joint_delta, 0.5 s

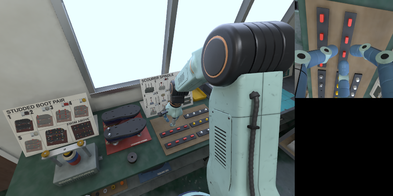R joints 15 22 117 4 36 5, 412 -105 165, 0 1 -100, 93 -37 0, 22, tips 0 -20 147, 17 10 146, -16 9 146. Torso joints 309. Base. Camera 47 181 767, 69 -26 -68, -35 -94 0

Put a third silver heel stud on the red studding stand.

R673577467521462054501t500500500i500501500m500500500 B500500500
